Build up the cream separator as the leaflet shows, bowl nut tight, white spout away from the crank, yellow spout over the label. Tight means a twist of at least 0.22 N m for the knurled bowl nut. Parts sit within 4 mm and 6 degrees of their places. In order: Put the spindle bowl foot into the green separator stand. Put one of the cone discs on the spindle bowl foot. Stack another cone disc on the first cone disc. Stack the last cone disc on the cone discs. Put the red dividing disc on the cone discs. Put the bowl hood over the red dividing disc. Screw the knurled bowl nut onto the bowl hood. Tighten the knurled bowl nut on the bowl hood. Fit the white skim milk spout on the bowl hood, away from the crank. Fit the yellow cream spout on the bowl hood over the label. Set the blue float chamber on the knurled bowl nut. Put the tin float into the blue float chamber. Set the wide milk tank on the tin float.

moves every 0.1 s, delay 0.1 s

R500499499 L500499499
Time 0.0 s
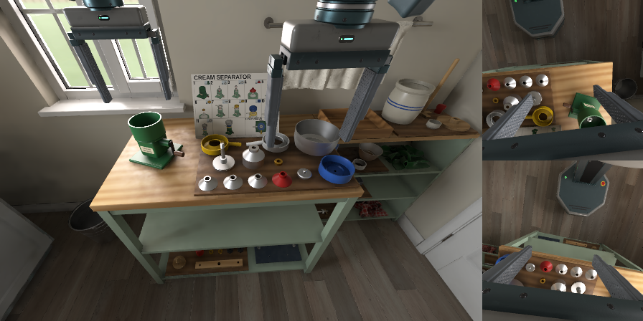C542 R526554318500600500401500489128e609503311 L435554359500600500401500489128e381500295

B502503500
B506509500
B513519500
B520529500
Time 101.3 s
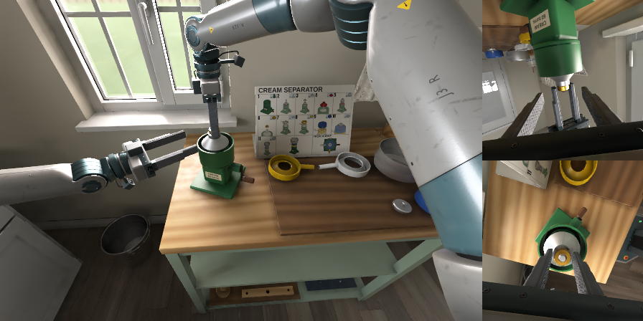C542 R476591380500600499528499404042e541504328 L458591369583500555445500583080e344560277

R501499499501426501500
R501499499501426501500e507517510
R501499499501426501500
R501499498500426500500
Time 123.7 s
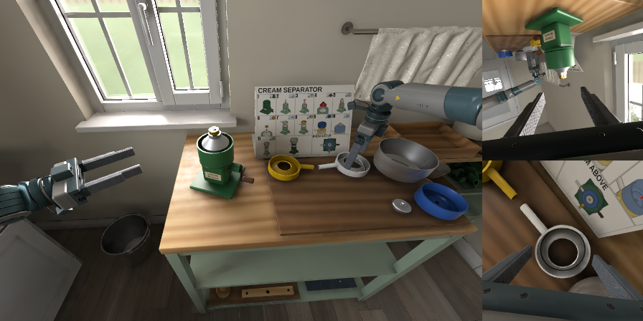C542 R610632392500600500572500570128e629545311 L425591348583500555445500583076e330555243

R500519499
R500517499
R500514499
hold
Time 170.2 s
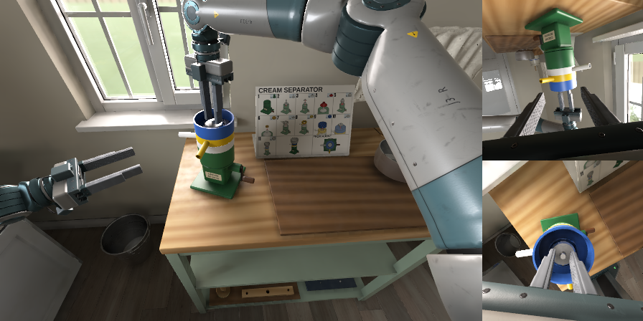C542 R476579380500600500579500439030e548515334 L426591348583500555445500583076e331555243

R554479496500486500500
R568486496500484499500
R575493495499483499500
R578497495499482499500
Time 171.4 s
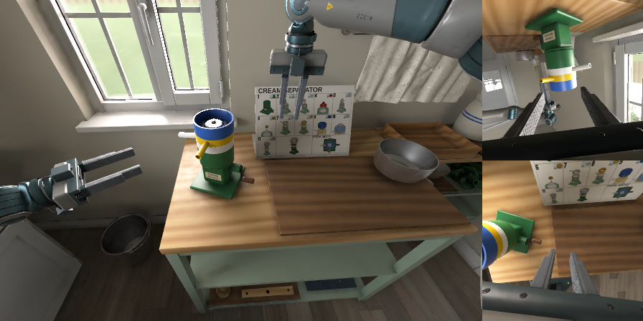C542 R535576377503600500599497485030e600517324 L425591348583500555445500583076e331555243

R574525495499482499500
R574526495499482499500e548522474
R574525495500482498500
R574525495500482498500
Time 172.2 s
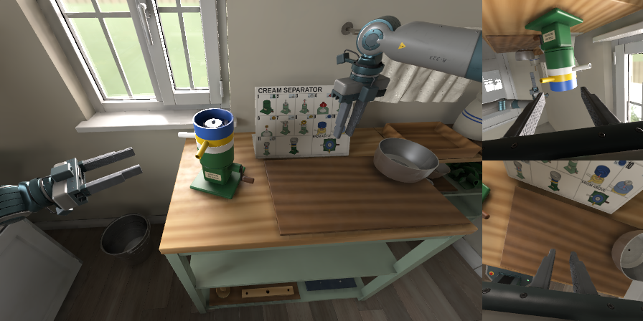C542 R580592375505600501597495524030e630531307 L425591348583500555445500583076e330555243

R573525496501482498500e530519469
R573525496501482498500e528517468
R573525496501482498500
R572525496501482499500
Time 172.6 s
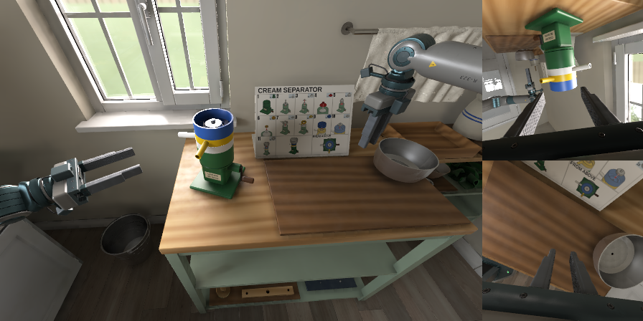C542 R602600373506600502591494542030e640538297 L425591348583500555445500583076e330555243

R569526495501482499500
R563525496501484499500
R555523496501486499500
R543520497501489499500
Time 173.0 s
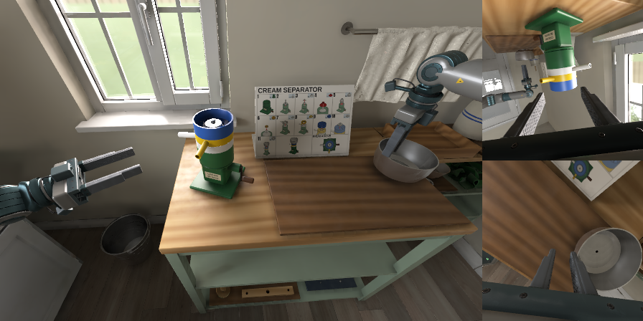C542 R623608372506600504581493558030e647543289 L425591348583500555445500583076e330555243

R530517498501491499500
R518512498
R509507498
hold
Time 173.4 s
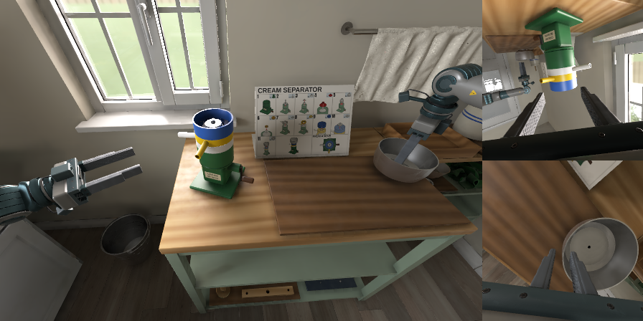C542 R634614372506600505574492566030e649547285 L425591348583500555445500583076e330555243

hold
hold
R500499499
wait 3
R498499500
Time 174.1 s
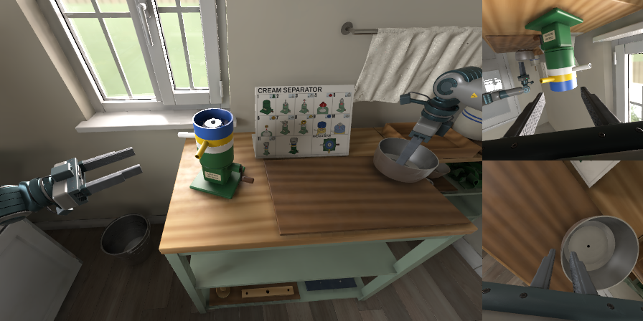C542 R635615372506600506574492567030e650547284 L425591348583500555445500583076e330555243

hold
hold
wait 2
R500501498
R500504498
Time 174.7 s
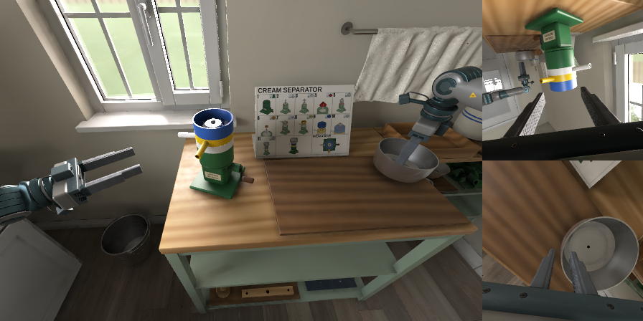C542 R635615372506600506574492567030e649547285 L425591348583500555445500583076e330555243

R501510498
R501516499
R502521500
R502524500
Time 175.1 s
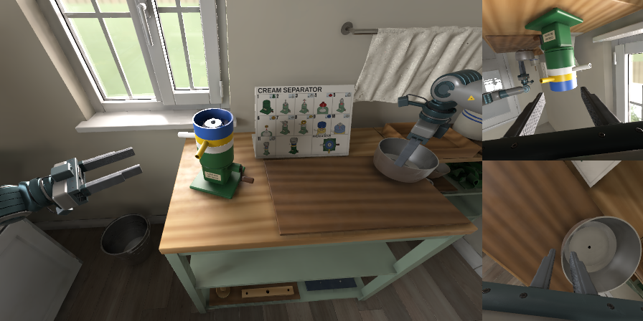C542 R635617372506600506574492567030e650548284 L425591348583500555445500583076e330555243

R501526501e498505504
R501526500e498504504
R501522500
R501518500
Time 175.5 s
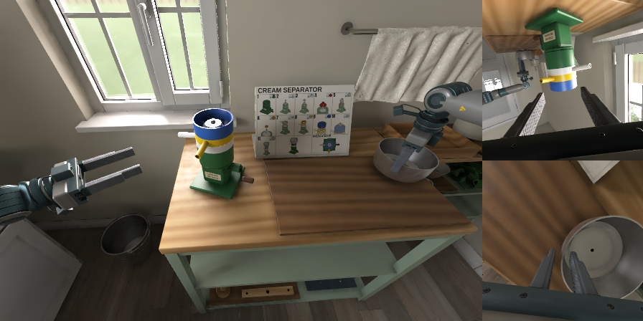C542 R636625372506600506574492567030e649550285 L425591348583500555445500583076e330555243

hold
R500506499
hold
R500500499500500500470
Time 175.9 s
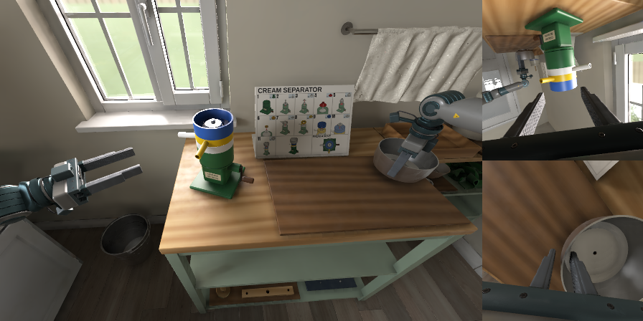C542 R636630372506600506574492567030e649551286 L425591348583500555445500583076e330555243

R500499499
hold
hold
hold
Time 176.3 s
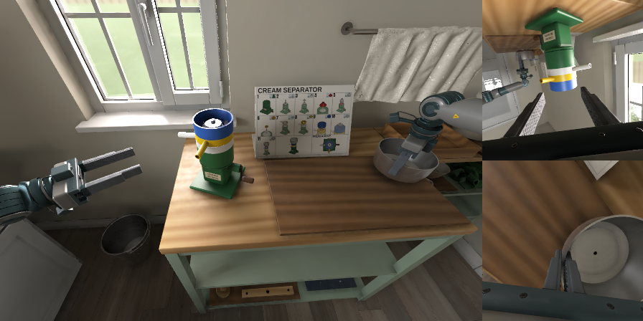C542 R636630372506600505574492567006e649551286 L425591348583500555445500583076e330555243

hold
R494490499
R487481498500499499500
R472469498501498499500
R458460497
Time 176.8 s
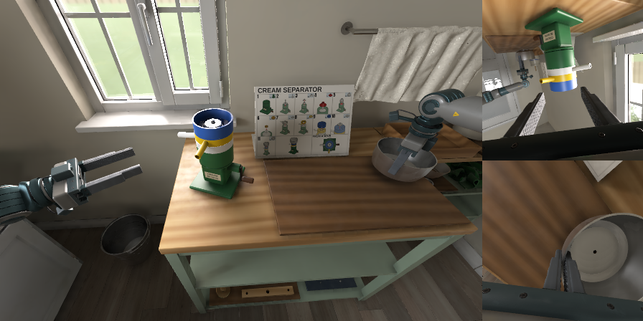C542 R634628372505600504574493567006e649550286 L425591348583500555445500583076e330555243

R445455496501498499500
R437454495501498499500e489480515
R433457495501497500500
R432458495
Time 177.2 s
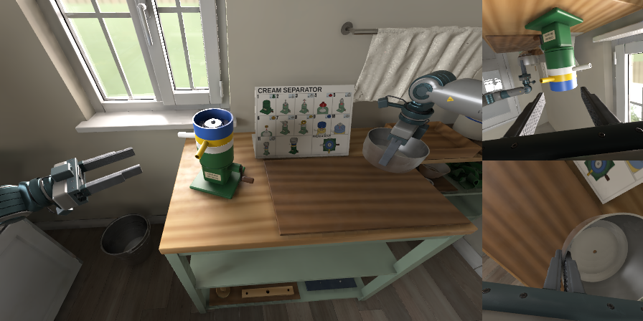C542 R618616371506600505572492568006e647547288 L425591348583500555445500583076e330555243

R431459494501497500500
R431459494
R430459494
R430460494501498499500e471474530
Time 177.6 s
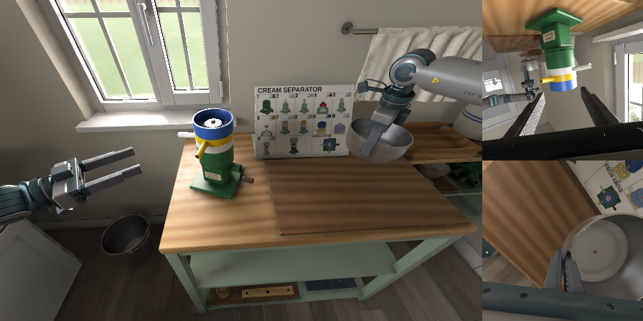C542 R597604370505600505571493570006e642540295 L425591348583500555445500583076e330555243

R430460494501497500500e468473531
R431460495e465471531
R431460494501497500500e462471531
R431460494e459471531
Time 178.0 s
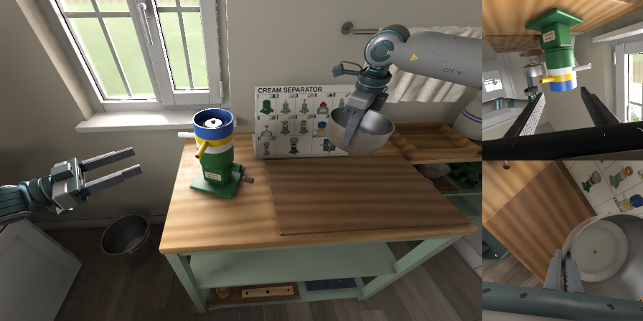C542 R576593369505600505569493572006e634533304 L425591348583500555445500583076e330555243

R431460494501498499500e456471530
R431460494501498499500e453469528
R431460494501497500500
R431460494
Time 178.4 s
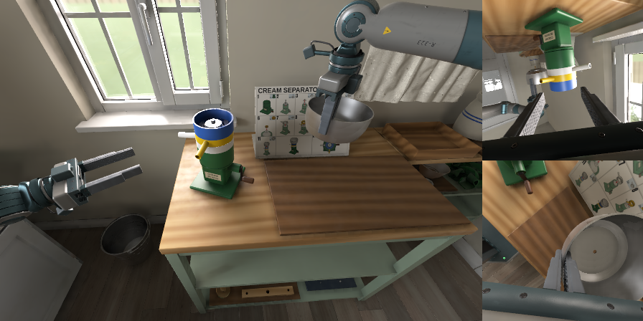C542 R555581368505600505568493573006e621524313 L425591348583500555445500583076e330555243

R431459494
R431460494501498500500
R430462494501497499500
R430465495e437473517
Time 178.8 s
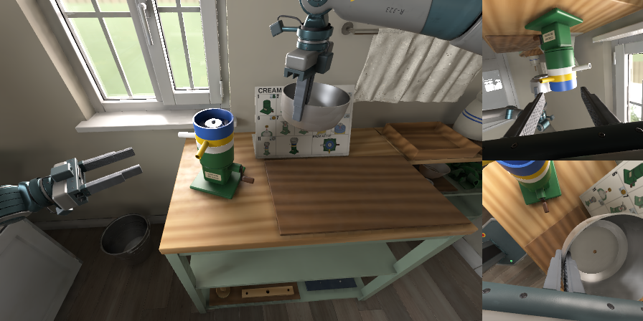C542 R534569366504600505566493575006e606515320 L425591348583500555445500583076e331555243

R428470494e435475515
R426475494502498500500e433478513
R425481494502498500500e431483512
R424487494502497500500e429487510
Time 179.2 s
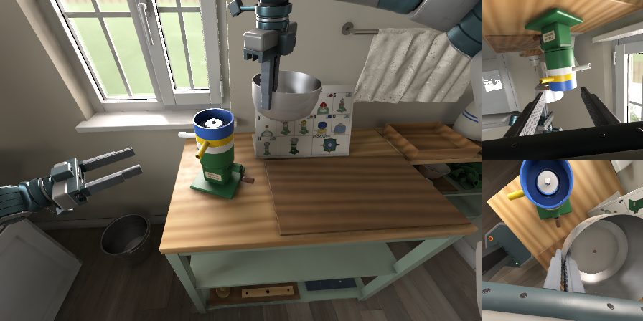C542 R511561365505600505565493576006e587508325 L426591348583500555445500583076e331555243

R423492493
R423496493501498500500
R424498493501498500500
R427500494
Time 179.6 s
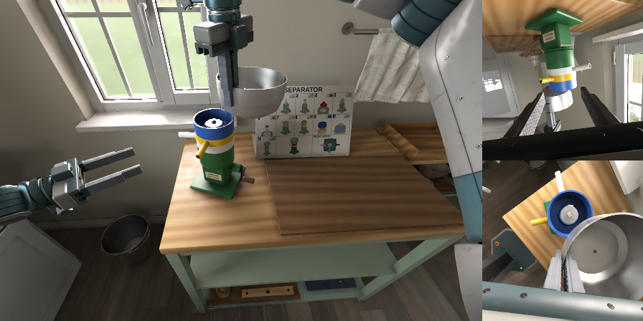C542 R488559364505600505563494578006e566504328 L426591348583500555445500583076e331555243

R436501494502498500500
R446503495
R460505496
R473506497502499500500
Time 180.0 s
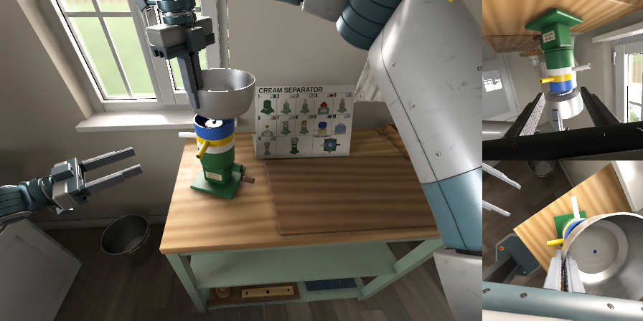C542 R468560362504600505561493579006e546505329 L426591348583500555445500583076e331555243

R485504498
hold
hold
hold
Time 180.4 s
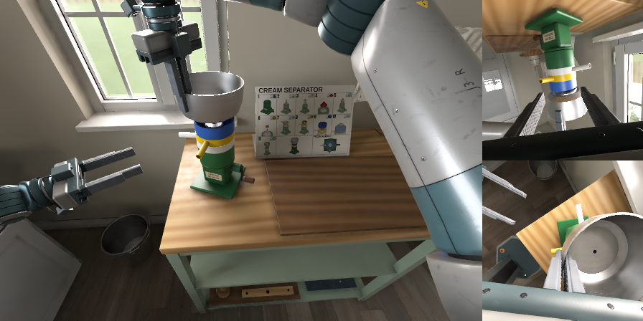C542 R462562362504600505561493579006e539506329 L426591348583500555445500583076e331555243

hold
hold
R502498499502500499500
R504498499
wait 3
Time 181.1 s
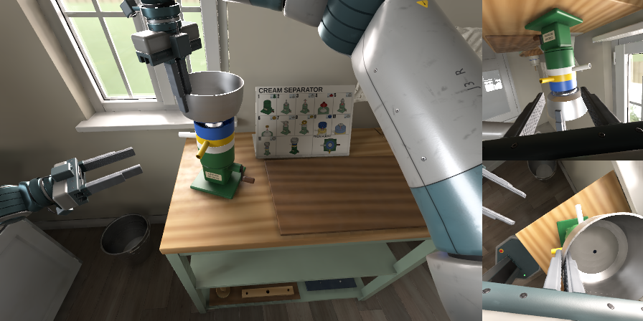C542 R462562362504600506561493579006e539506329 L426591348583500555445500583076e331555243

hold
hold
R503499498502500498500
R504502498503500497500
R504506498
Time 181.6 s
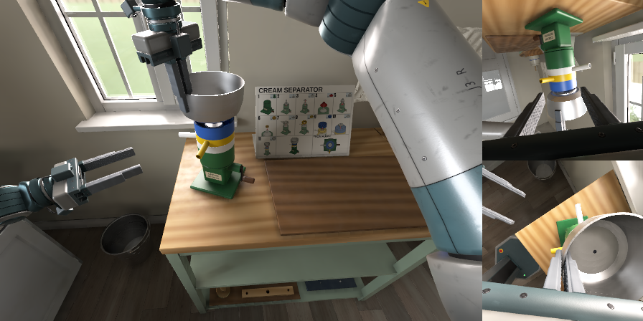C542 R463562362505600506561492579006e539506329 L426591348583500555445500583076e331555243

R503509498
R503510498
R503510499
hold
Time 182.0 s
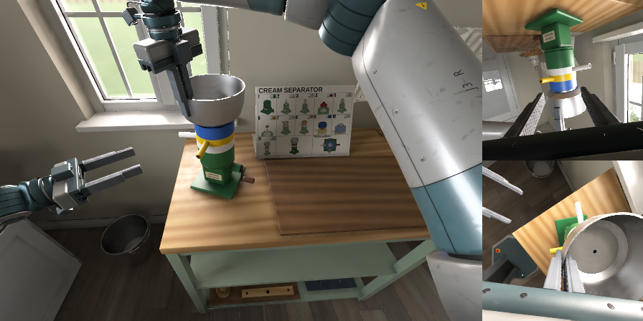C542 R463565362506600508561490579006e540507329 L426591348583500555445500583076e331555243

hold
hold
hold
R501499499500500500518
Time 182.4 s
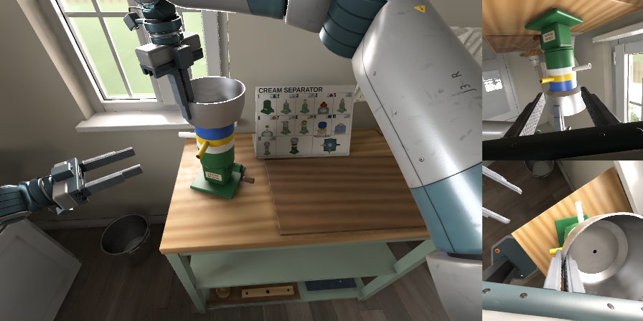C542 R463567362506600508561490579006e540508330 L426591348583500555445500583076e331555243

hold
hold
hold
R501499499
R501491498
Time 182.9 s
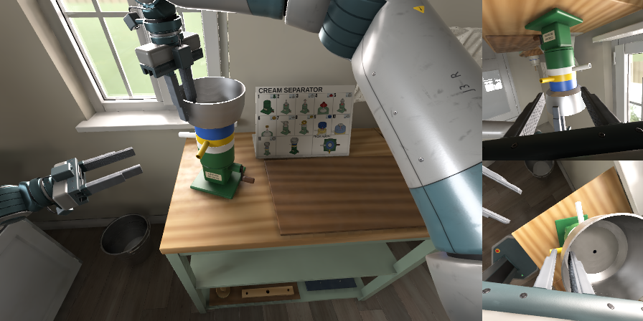C542 R463566362506600508561490579024e540508330 L426591348583500555445500583076e331555243

R501481497
R500470496
R498462495500500500516
R494458489
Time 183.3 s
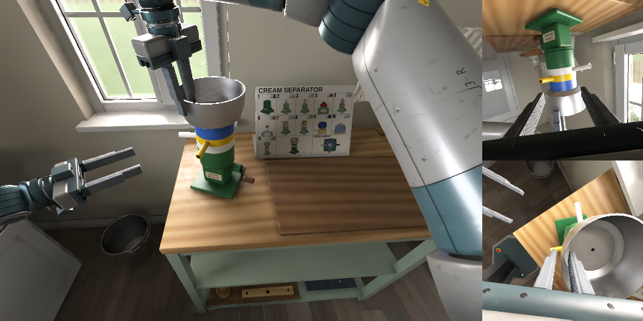C542 R463561362506600508560490579027e539506329 L426591348583500555445500583076e331555243

R488459481500500500521
R481467469e479480483
R475478459500500500514e477483483
R473488457
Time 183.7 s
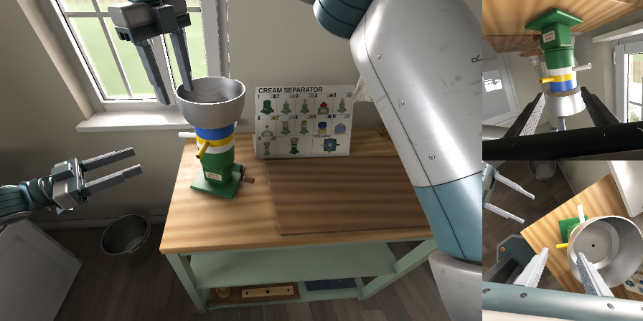C542 R459550356506600508561490579073e535500324 L426591348583500555445500583076e331555243

R475495460500500500505
R481497469
R487499476
R493499485
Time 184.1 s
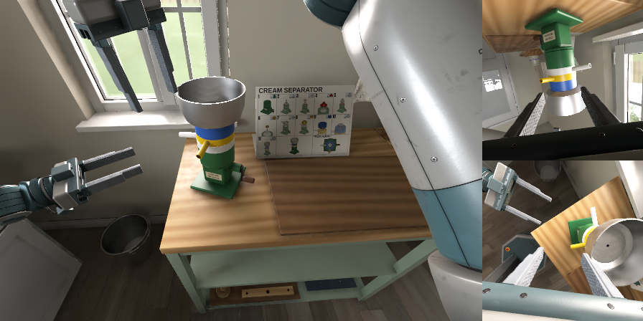C542 R451548345507599508561490579080e529496320 L426591348583500555445500583076e331555243

hold
hold
hold
hold
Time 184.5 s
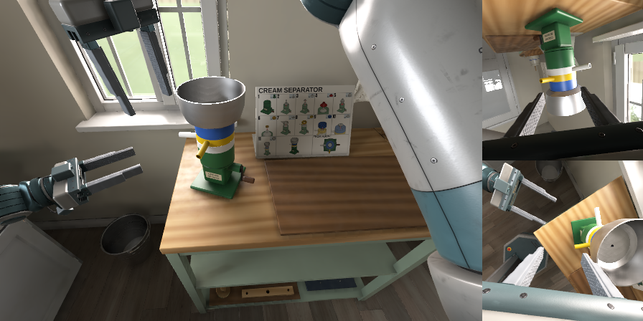C542 R449548342506599508561490579080e528495319 L426591348583500555445500583076e331555243

hold
hold
hold
hold
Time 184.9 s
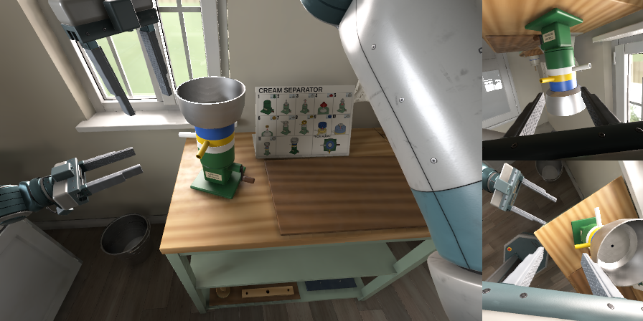C542 R449548342506600508561490579080e528495319 L426591348583500555445500583076e331555243

hold
hold
hold
hold
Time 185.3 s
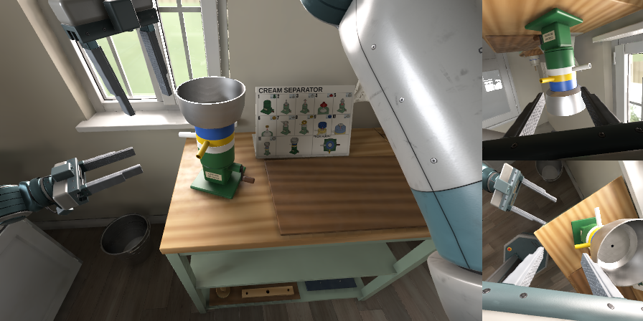C542 R449548342506600508561490579080e528495319 L426591348583500555445500583076e331555243

done
